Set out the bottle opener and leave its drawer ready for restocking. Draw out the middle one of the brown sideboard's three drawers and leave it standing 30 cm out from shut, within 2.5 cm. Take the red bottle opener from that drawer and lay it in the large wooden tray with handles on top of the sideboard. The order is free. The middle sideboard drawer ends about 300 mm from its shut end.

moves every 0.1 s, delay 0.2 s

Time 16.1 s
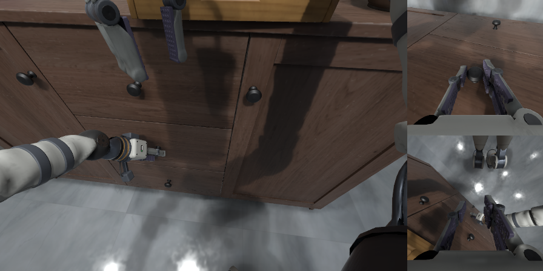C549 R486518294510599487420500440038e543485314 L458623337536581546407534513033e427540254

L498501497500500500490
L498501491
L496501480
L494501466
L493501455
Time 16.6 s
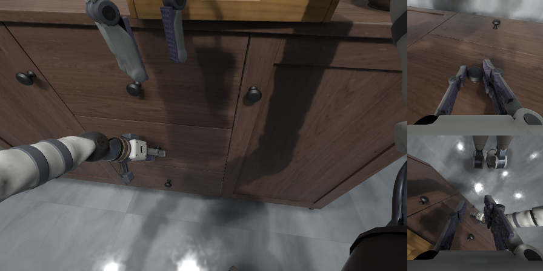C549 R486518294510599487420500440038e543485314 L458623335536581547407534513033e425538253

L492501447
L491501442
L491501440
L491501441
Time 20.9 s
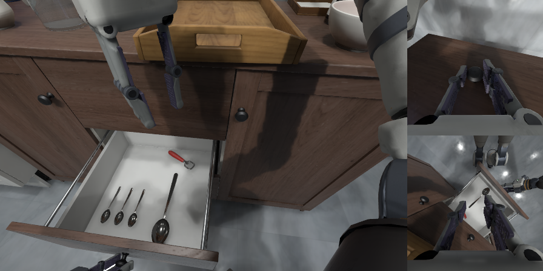C549 R483539298510599487420500440038e542493320 L443644261536580547407534514033e397535230

Re502486501 Le503498494
Re501487501 L498502494e504498495
Re501487500 Le504498495
R500499500e501488500 Le504498495
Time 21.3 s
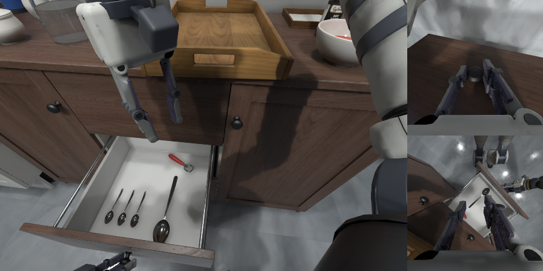C549 R482548300510599487420500440038e542497323 L442653263536580547407534514033e397544230

Re500490500 Le503498495
Re500492500 L498501495e503498496
Le502498497
R499498500
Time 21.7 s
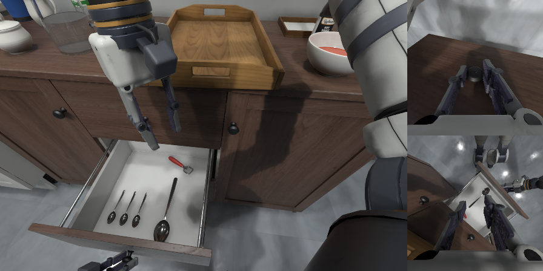C549 R481555302510599487420500440038e541499324 L441659264537580547407534514033e398550229

hold
hold
R500499499
hold
hold
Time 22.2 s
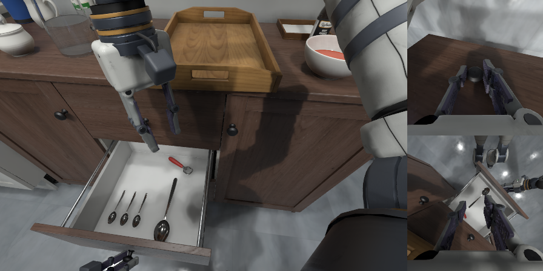C549 R480555302510599487420500440038e541500325 L441660265537581547407534514033e398550229

hold
R494508501501501501500 L497501487
R487519502502503503500 L496501479
R478530502502505505500 L495501468
R474535502503506506500 L494501464
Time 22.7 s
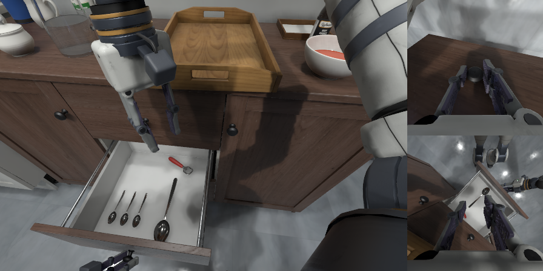C549 R479558302509599488419500441038e539500325 L441660263536580547407534514033e397551228

R476534503503506506500 L495501468
R481527502503505506500 L495501474
R489515501 L497501484
hold
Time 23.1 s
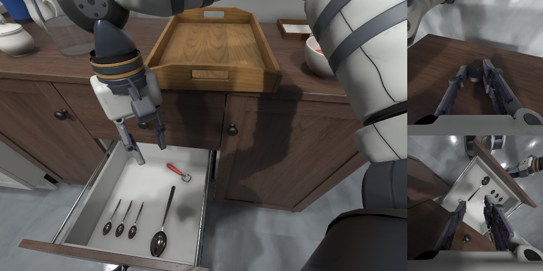C549 R470571304501600491415496447038e534504326 L439660253536581547407534514033e395551223

hold
hold
hold
R498505501501501500500
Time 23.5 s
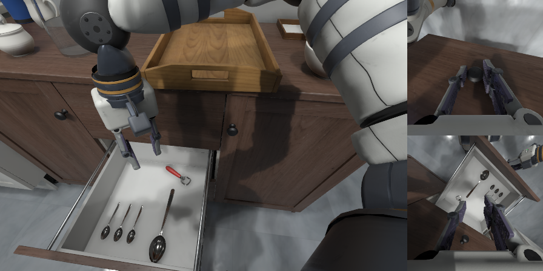C549 R468573304499600492415495448038e533505326 L439660251536581547407534514033e394551223

R494518505502502500500
R489537510503504499500
R487556515505505498500e475516499
R488574521509505499500e468518496
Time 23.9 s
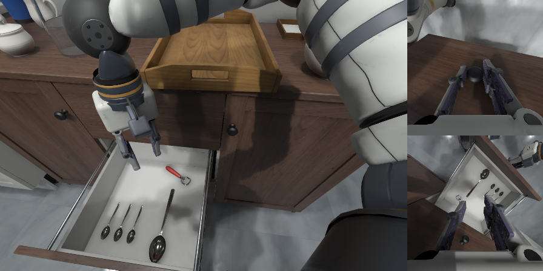C549 R466578306499600494414496450038e530507326 L439660251536581547407534514033e394551223

R493586526512503500500e463522493
R499593529514498500500e460527489
R505591531515493501500e462530487
R510583530515487502500e463529483
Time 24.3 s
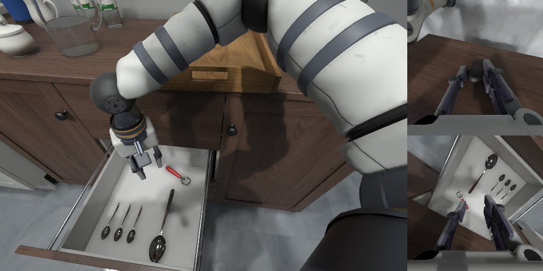C549 R463610315502600505411504455038e515518324 L439661251536581547407534513033e395551223

R512572526513483502500e465529480
R511560520510480501500e470526479
R509547515507479500500e474524479
R507534510504480500500e480519482
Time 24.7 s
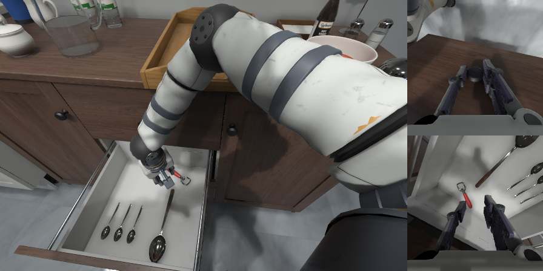C549 R467643326498597523421513440038e501530317 L439661251536581547407534513033e395551223

R505524505503484499500e485515485
R503514502502489499500e491509490
Re496503495
hold
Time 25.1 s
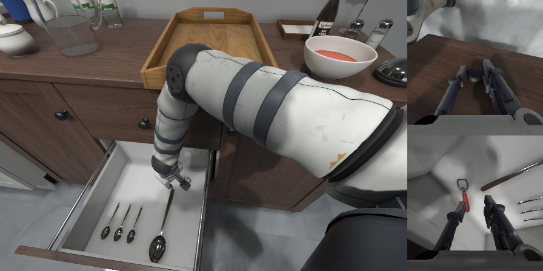C549 R469656329493596527438517423038e494537311 L439661251536581547407534513033e395551223

R500500500500500500500
hold
hold
R500510511500499500500
R499520522
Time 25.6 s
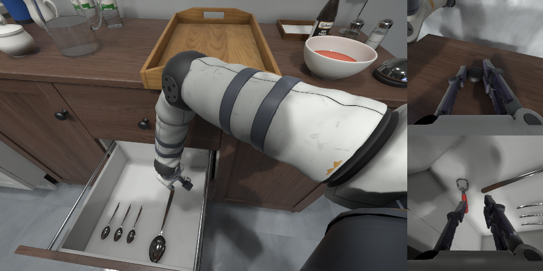C549 R470657330492596527440517422038e494537310 L439661251536581547407534513033e395551223

R498525529500498500500
R496524528
R496527526
R497529522500499501500
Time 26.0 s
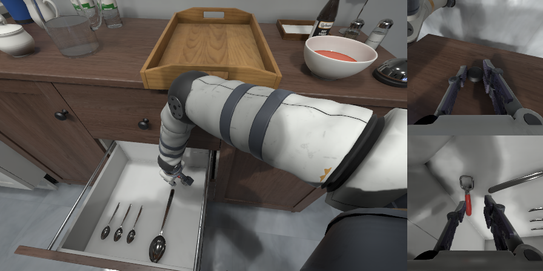C549 R469666339492596527442517421038e497548311 L439661251536581547407534513033e395551223

R499526516
R499521511
R499514507
R499509504 L498501494
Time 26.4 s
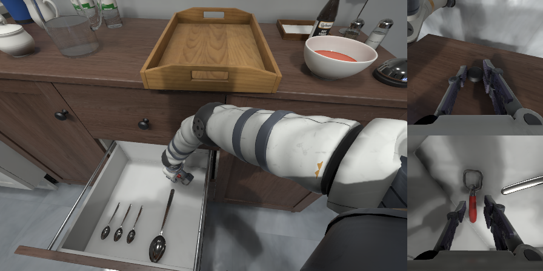C549 R469676346492596526442517420038e506565310 L439661251536581547407534513033e395551223

R499504502
hold
hold
R500501501501500500462
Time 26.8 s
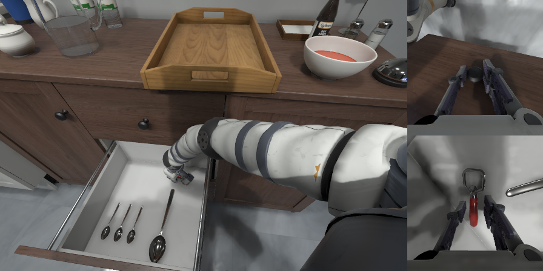C549 R469678347492596526442517420038e507569308 L439661251536581547407534513033e395551223

hold
hold
hold
hold
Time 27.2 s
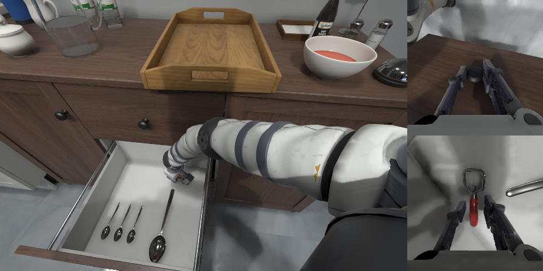C549 R469678347492596526442517420036e507569308 L439661251536581547407534513033e395551223

hold
R499498499
R499488495
R500476491
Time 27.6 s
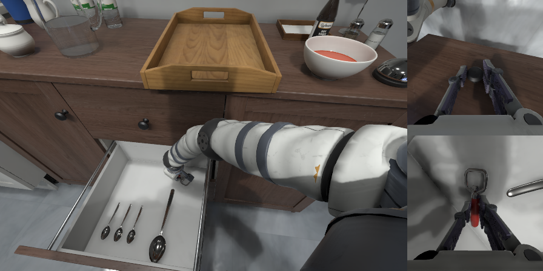C549 R469678347492596527442517420017e507569308 L439661251536581547407534513033e394551223

R502461486500500500500
R505451481e470431502
R507445480e476430498
R507446478499502498500e491438502
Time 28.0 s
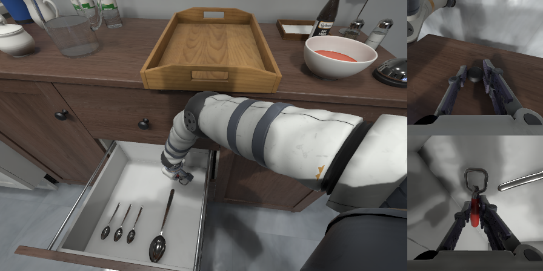C549 R468664342490596527443517420017e497548311 L439661251536581547407534513033e394551223

R503451475498507500500
R498456471496513502500
R492461470495517503500
R489465471494517504500
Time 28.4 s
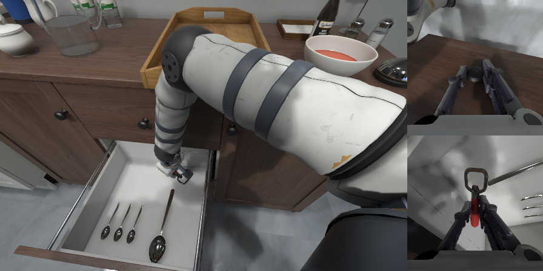C549 R469644332491596526435515425017e495525311 L439661251536581547407534513033e394551223

R486462472493517506500
R484457473491516508500 L498501495
R482453476488513509500 L499501500
R481451478487509509500e533470515 L500501507
